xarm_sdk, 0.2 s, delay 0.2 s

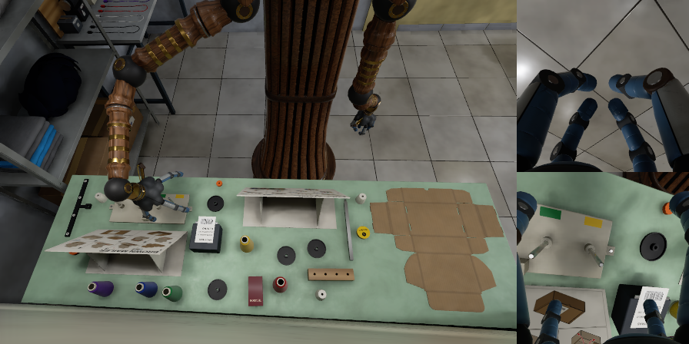R 558 -575 915, -30 17 -94, 51 86 0, 195, tips 0 -110 179, 110 0 178, 0 109 179, -111 0 179. L -178 441 426, 0 0 -100, 0 -100 0, 30, tips 0 24 178, 25 0 179, 0 -25 179, -25 0 179. Base. Camera 977 -105 1975, -46 -7 -89, -6 100 -5
right.set_servo_cartesian([557.7, -574.6, 915.3, -179.8, -20.5, 149.4])
right.set_gripper_position(850)
right.move_thumb(0.0, -109.9, 178.8)
right.move_index(110.2, 0.1, 178.3)
right.move_middle(0.0, 109.2, 179.1)
right.move_ring(-110.7, 0.0, 178.6)
left.set_servo_cartesian([-177.6, 441.4, 425.6, 180.0, 0.1, 0.0])
left.set_gripper_position(128)
left.move_thumb(0.0, 24.4, 178.4)
left.move_index(24.6, 0.0, 178.7)
left.move_middle(0.0, -24.7, 178.8)
left.move_ring(-24.5, -0.1, 178.7)
base.move(0.0, 0.0, 0.0)

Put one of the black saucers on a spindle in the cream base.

right.set_servo_cartesian([565.2, -568.1, 934.8, -179.7, -19.5, 148.4])
right.set_gripper_position(786)
right.move_thumb(0.0, -96.5, 178.5)
right.move_index(99.2, 0.1, 178.3)
right.move_middle(0.0, 99.6, 178.9)
right.move_ring(-99.6, 0.0, 178.6)
left.set_servo_cartesian([-177.8, 441.3, 425.7, 180.0, 0.1, 0.0])
left.set_gripper_position(131)
left.move_thumb(0.0, 25.3, 178.3)
left.move_ring(-24.6, -0.1, 178.7)
base.move(0.2, 0.0, 0.0)
